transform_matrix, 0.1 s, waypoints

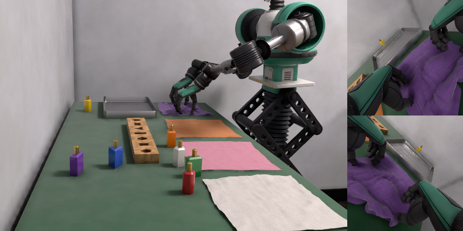R 389 -223 15, 0 4 -100, 98 21 0, 32, tips 14 16 125, 21 61 125, 4 66 125, -13 66 122, -28 68 109. L 404 -48 15, 0 -4 -100, -96 27 -1, 37, tips 14 -16 125, 21 -67 125, 4 -68 125, -13 -63 122, -28 -67 109. Base. Camera 767 1431 370, -20 -95 -24, -98 19 5
right matrix: -0.212 0.977 -0.004 0.389 0.977 0.212 0.037 -0.223 0.037 0.004 -0.999 0.015; gripper: 0.032; thumb: 0.014 0.016 0.125; index: 0.021 0.061 0.125; middle: 0.004 0.066 0.125; ring: -0.013 0.066 0.122; little: -0.028 0.068 0.109
left matrix: -0.266 -0.964 -0.002 0.404 -0.963 0.265 -0.039 -0.048 0.038 -0.008 -0.999 0.015; gripper: 0.037; thumb: 0.014 -0.016 0.125; index: 0.021 -0.067 0.125; middle: 0.004 -0.068 0.125; ring: -0.013 -0.063 0.122; little: -0.028 -0.067 0.109
base: 0.000 0.000 0.000

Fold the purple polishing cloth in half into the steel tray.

right matrix: -0.211 0.978 -0.001 0.391 0.977 0.211 0.039 -0.223 0.039 0.007 -0.999 0.012; gripper: 0.013; thumb: 0.015 0.019 0.124; index: 0.021 0.054 0.125; middle: 0.004 0.060 0.125; ring: -0.013 0.059 0.122; little: -0.028 0.061 0.109
left matrix: -0.250 -0.968 -0.003 0.405 -0.967 0.250 -0.038 -0.047 0.038 -0.006 -0.999 0.012; gripper: 0.019; thumb: 0.015 -0.018 0.125; index: 0.021 -0.062 0.125; middle: 0.004 -0.061 0.125; ring: -0.013 -0.055 0.122; little: -0.028 -0.061 0.109
base: 0.000 -0.001 0.000
